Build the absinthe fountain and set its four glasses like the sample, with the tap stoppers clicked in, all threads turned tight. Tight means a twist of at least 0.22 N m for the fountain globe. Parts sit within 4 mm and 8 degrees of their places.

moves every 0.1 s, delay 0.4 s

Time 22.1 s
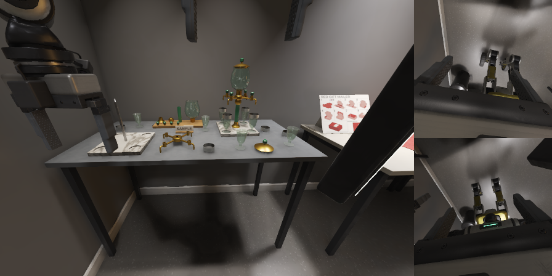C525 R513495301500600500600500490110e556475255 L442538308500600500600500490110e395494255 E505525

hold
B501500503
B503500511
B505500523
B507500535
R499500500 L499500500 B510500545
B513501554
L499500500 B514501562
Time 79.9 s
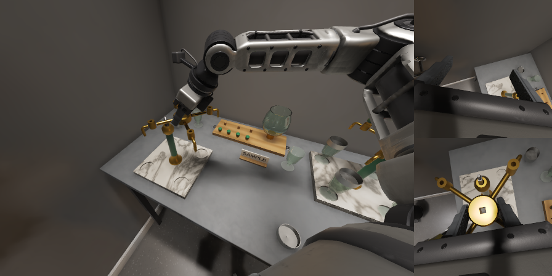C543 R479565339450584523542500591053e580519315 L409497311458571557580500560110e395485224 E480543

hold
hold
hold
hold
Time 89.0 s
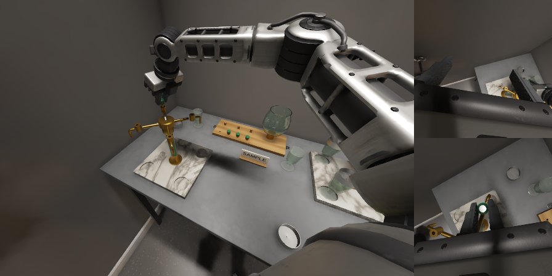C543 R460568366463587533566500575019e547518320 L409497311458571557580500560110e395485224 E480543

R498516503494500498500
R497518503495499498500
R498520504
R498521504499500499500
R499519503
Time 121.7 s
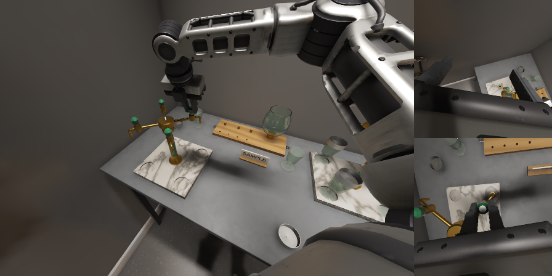C543 R490569352511594532595500468019e554511318 L409497311458571557580500560110e395485224 E480543

R502521503
R502521503
R502519503
R501506501499500496500e492497499
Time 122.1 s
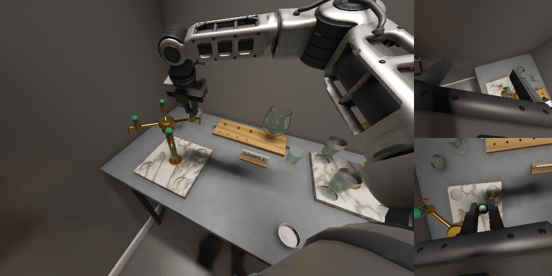C543 R490571353506595531595505468019e556512319 L409497311458571557580500560110e395485225 E480543

R500494499500500493500
R499490499501500494500
R499490499
R500493500
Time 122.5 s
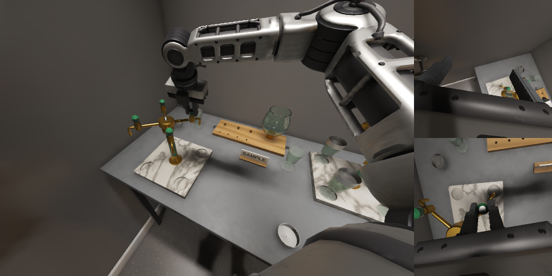C543 R490572353505595531595506469019e557514320 L409497311458571557580500560110e395485225 E480543

R501496501500501501500
hold
hold
R501498501
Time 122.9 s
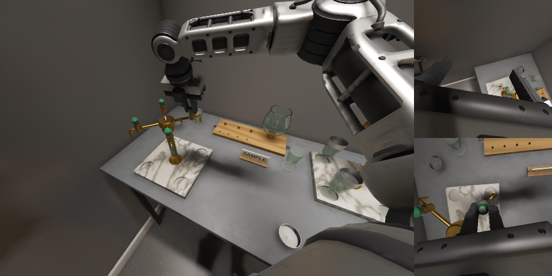C543 R490569352512594532595499469019e554510318 L409497311458571557580500560110e395485224 E480543

R501499501
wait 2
R501499501501501501540
R501499501501501501540
R501499501500501500540
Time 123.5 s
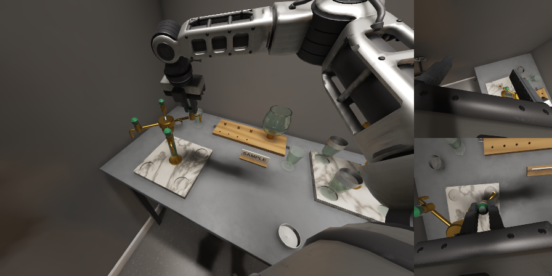C543 R490569352512594532595499469019e553510318 L409497311458571557580500560110e395485224 E480543

R500500500500500500540
R499500500500500500540
R500500500500500500516
hold
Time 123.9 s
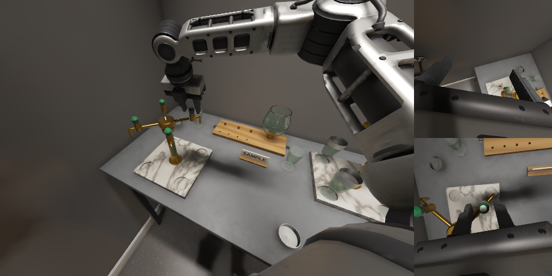C543 R490569352511594532595499468055e554510318 L409497311458571557580500560110e395485224 E480543

hold
R500498499
R498484494
R499471491500501500500
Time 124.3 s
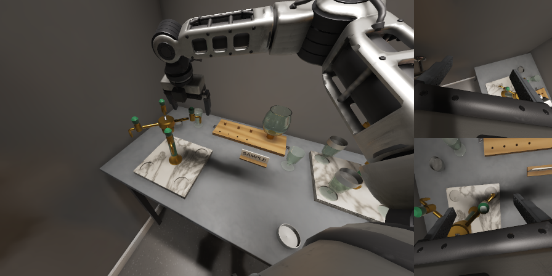C543 R490569352511594532595499468110e553510318 L409497311458571557580500560110e395485224 E480543

R513474499502504499500
R531487512504507499500e521492496
R544499520505508498500e531497497
R549504522505508498500e534502497
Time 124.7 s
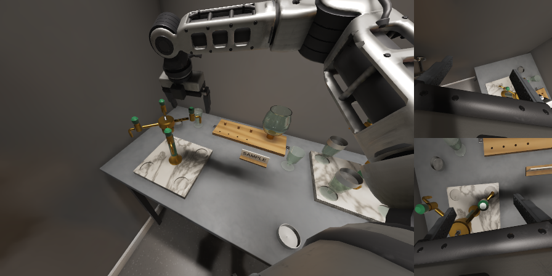C543 R489564351511594532595499468110e554509318 L409497311458571557580500560110e395485224 E480543

R551508521504508498500e535506496
R552510520504508498500e535508495
R552511518504508498500e534507493
R552512515504508498500
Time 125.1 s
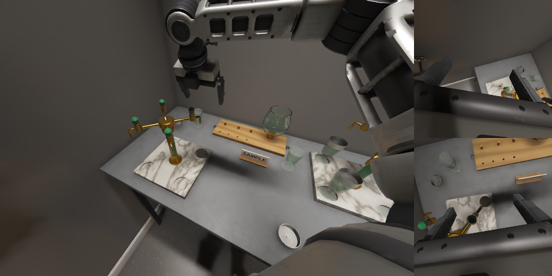C543 R503560355517592536591499459110e561506316 L409497311458571557580500560110e395485224 E480543

R552513513504508497500
R553515512504508497500
R553515512505509497500
R553514512505509496500e526510488
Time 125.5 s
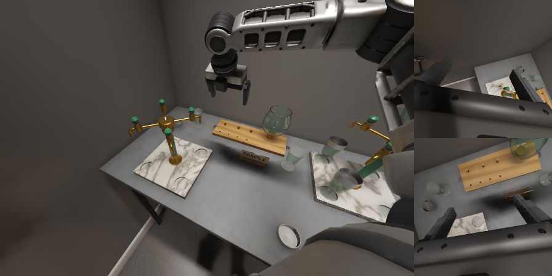C543 R526564363523589539586500449110e577509313 L409497311458571557580500560110e395485224 E480543

R552513513504508496500e523509488
R552512514503508497500e522512488
R552513515503508497500e519512489
R551512516504507497500e517514490
